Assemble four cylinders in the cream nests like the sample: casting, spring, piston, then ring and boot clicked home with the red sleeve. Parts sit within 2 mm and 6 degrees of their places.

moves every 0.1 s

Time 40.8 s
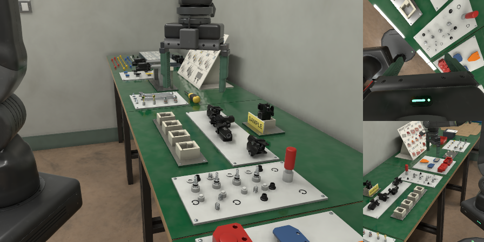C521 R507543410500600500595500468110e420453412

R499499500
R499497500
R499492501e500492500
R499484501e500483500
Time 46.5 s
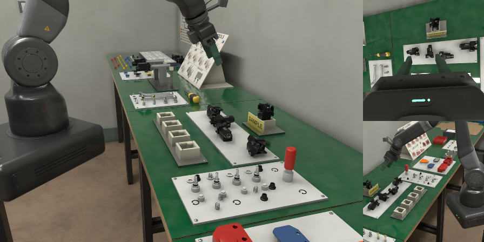C521 R529547501541587526528515405062e439432466

R499551500
R499551500
R498551500
R498549499
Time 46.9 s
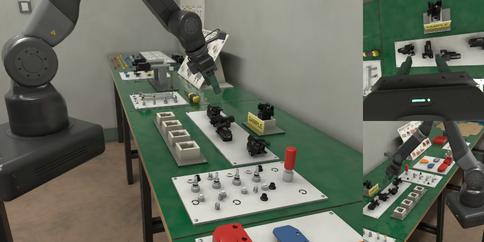C521 R528570501541587526528515405062e454441475

R499545499
R499533499
R499521499
R498509499
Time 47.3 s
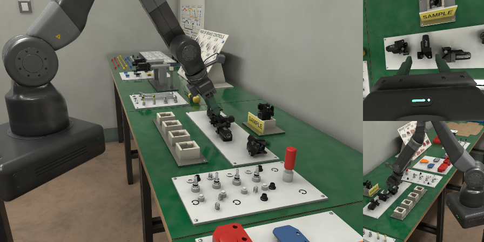C521 R529585501541587526528515405062e465449481

R499502500
hold
hold
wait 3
R498498499
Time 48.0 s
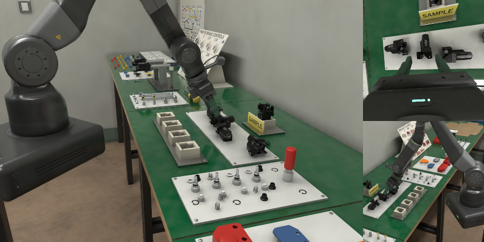C521 R529586501541587526528515405062e466450481

R497498499
hold
hold
hold
R503507502
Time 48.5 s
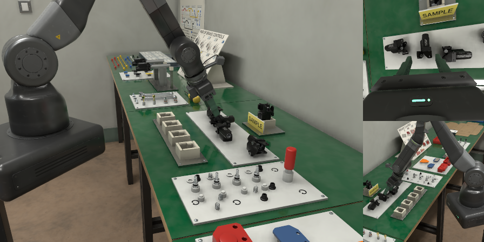C521 R528586501541587526528515405062e465450481

R507515504
R508518505501501500500
R507516505
R506513505500500500500
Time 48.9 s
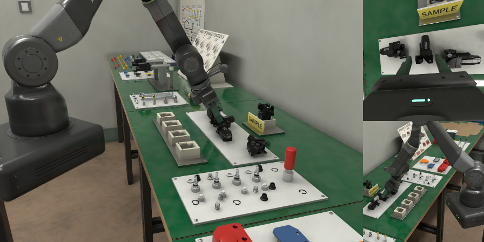C521 R532593503541587527527516405062e471456484

R504511504
R501506502
R500501500
hold
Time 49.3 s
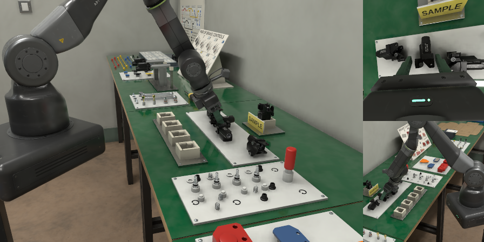C521 R533596504541587526528516405062e474458485

R499499499500500500474
hold
hold
hold
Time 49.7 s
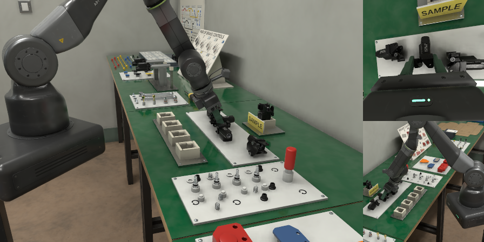C521 R533596504541587526528516405047e474458485

hold
hold
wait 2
R498489500
R495480501500500502500
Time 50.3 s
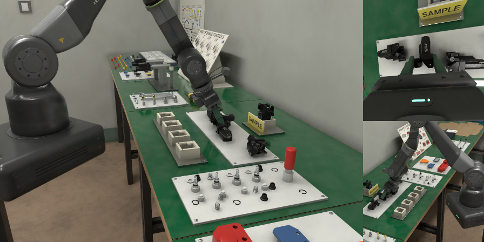C521 R533594504540588526528516405047e473457485

R486477504499500511500
R476480506496500522500
R470483507495500528500
R467485508494500531500
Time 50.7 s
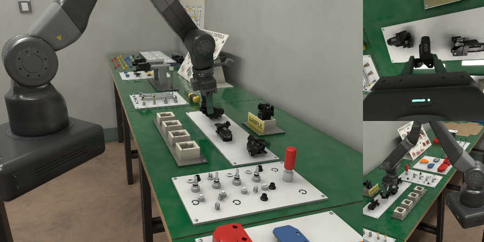C521 R523586507509597521521519404047e467451482

R466487509493500533500
R465487509492500533500
R464487509492499532500
R464487509491499532500
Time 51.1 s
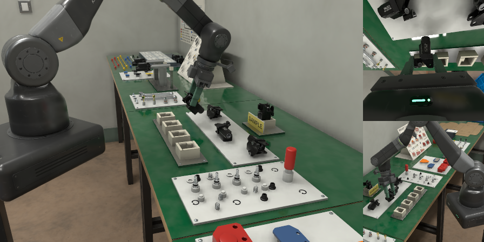C521 R508580511462592509513515402047e470456486

R464489509490499532500
R465491509490499532500
R466493509490499531500
R468495508490499528500
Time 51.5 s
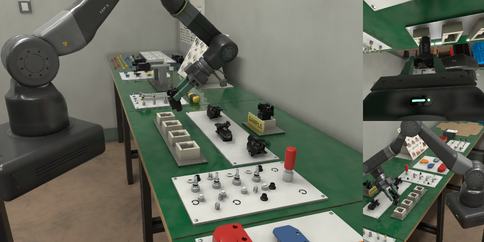C521 R493577515424565496510505401047e478468494

R476497506492499521500
R484498504495499514500
R492499502498499507500
hold
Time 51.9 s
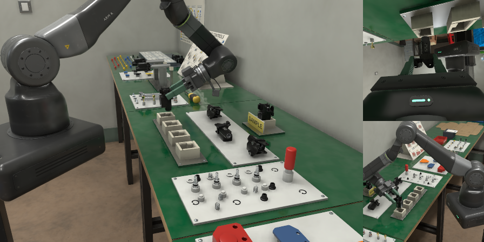C521 R488577516414550491511500401047e481476499

hold
hold
hold
R498505500500500501500
R498510500499500502500
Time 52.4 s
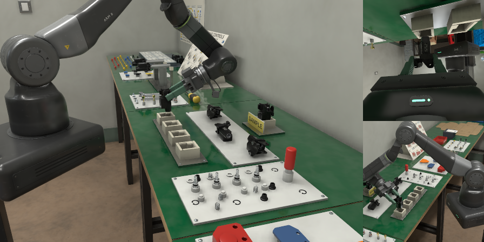C521 R488578516414549491511500401047e482477500

R499514500499501502500
R499514500
R499514499500500501500
R498513500
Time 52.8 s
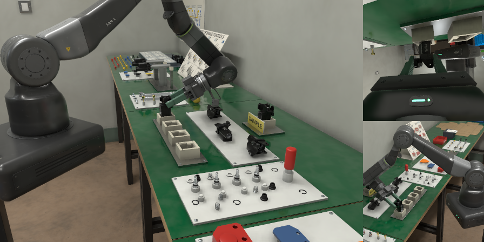C521 R488585516412547490511500401047e484483501

R499511500500500501500
R498509501500500500517
R498505501
hold
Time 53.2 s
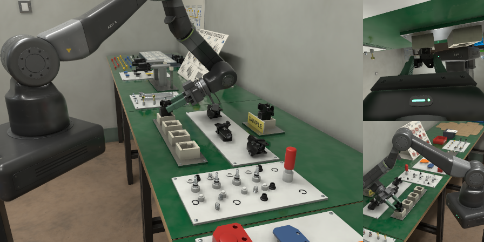C521 R488588516412547490511499401050e486486502

hold
hold
hold
hold
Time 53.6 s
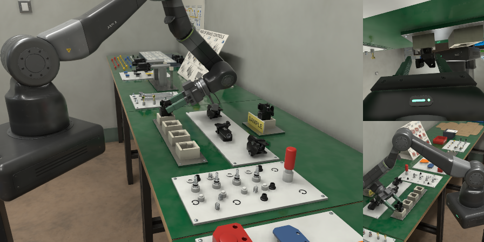C521 R488588516412547490511500401064e486486502

hold
hold
hold
hold
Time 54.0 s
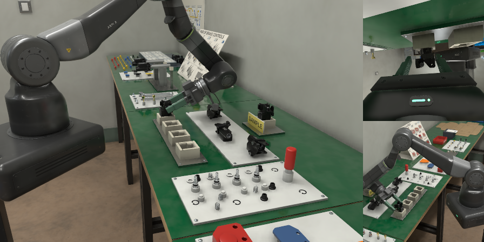C521 R488588516412547490511500401064e486486502

R504491500501500497500
R511483501503500493497
R518477502507499488500
R522477502512496486500
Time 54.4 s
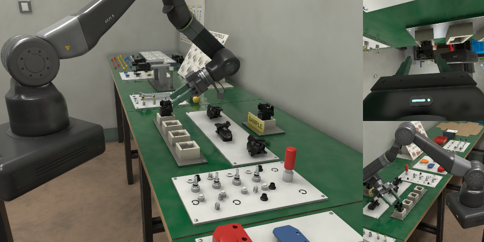C521 R494581517419559493512506401061e483479499

R522484502518492488500
R521494503524488491500
R520499503526485492500
R520499502526483491500
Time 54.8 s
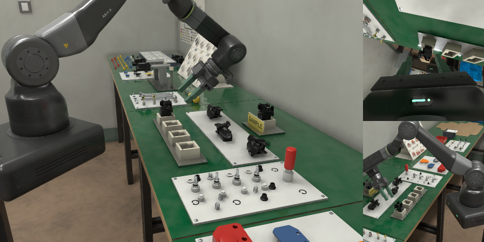C521 R504578518429571502534536413061e481472495

R520499502526483490500
R520499503525482489500
R520499503523482489500
R520499502523481488500
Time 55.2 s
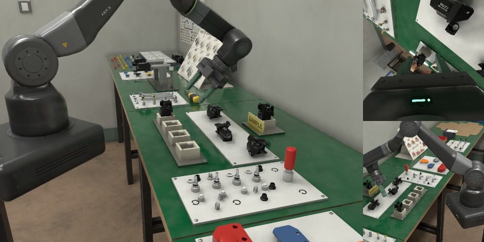C521 R513578519440579512562556444061e482470491

R520500502522481487500
R520501502521480486500
R519503503520479486500
R519504502519479485500
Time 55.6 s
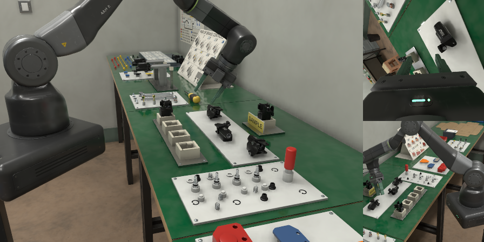C521 R522580520452585521584551485061e482469488

R520506502518479484500
R521507503518479484500
R520509503516480484500
R519510502514481484500
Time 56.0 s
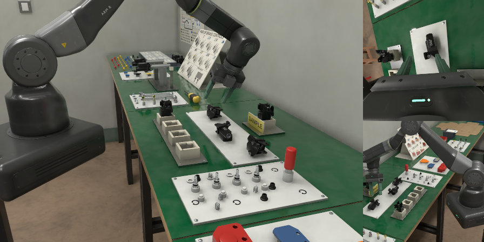C521 R532583521465589530593528524061e484469486

R513508501510485487500
R508505501506491492500
R503502501503496496500
hold
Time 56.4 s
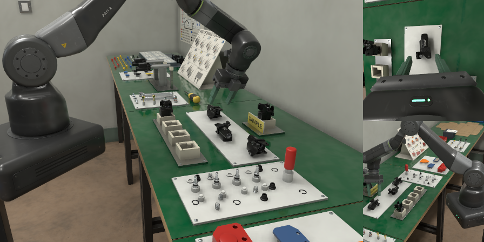C521 R536586522471589534591516537061e485470485

hold
hold
hold
R496507503
R493515506
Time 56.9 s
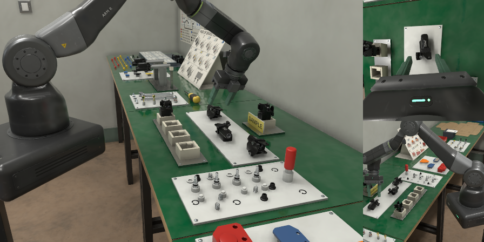C521 R535588523471589534592516537061e485471485

R493519507
R493517505
R494514504
R494511504
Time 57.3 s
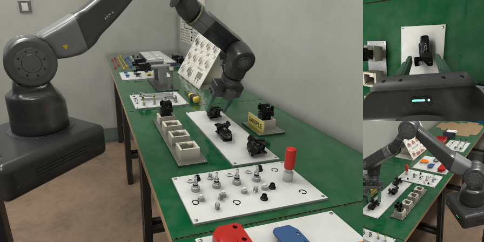C521 R532595525471589534592516537061e487475488

R496506503
R498501501
hold
R499499500500499499475
hold
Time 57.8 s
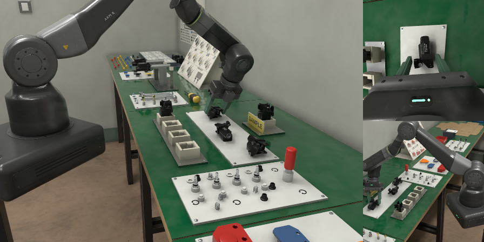C521 R532597526471590534591516537061e487476489

R499499500500500500500
hold
R499499499
hold
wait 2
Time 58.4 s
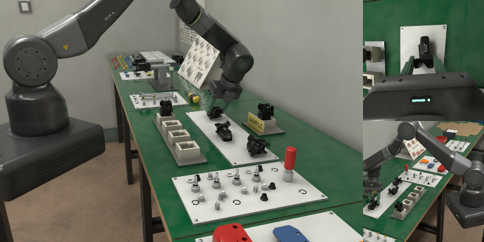C521 R532597526471590533591516537047e487476489

R498489499
R497480498499501501500
R492478494495507507500
R487482490491514513500
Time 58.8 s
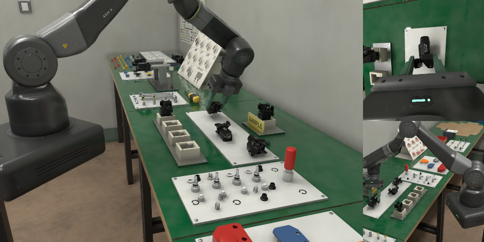C521 R530590525468589532592521532047e485472488

R484486487488518517500
R481489485485519519500
R480491484483519518500
R480491483482519517500
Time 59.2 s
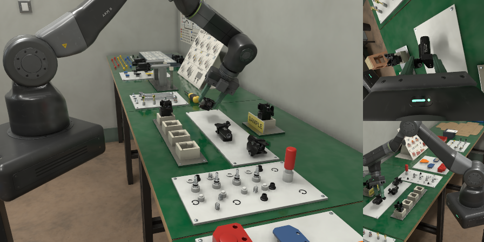C521 R523586519453585524587549498047e485471487

R479491483481519517500
R480491484480518517500
R480491484479518516500
R480491484478517515500
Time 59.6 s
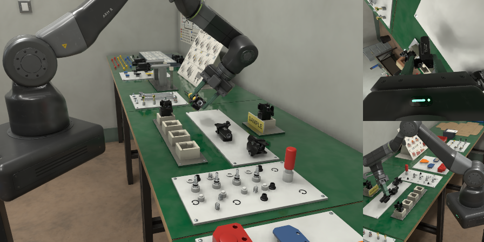C521 R514582511438577515566562459047e486472486

R480491484477516514500
R480491484476515514500
R479492484475514513500
R479493484474514512500
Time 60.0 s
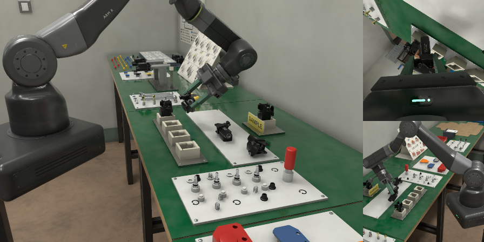C521 R506579504425566505540552424047e486473486

R480493484473513511500
R481495484473511511500
R481497485473510510500
R482498486475509508500
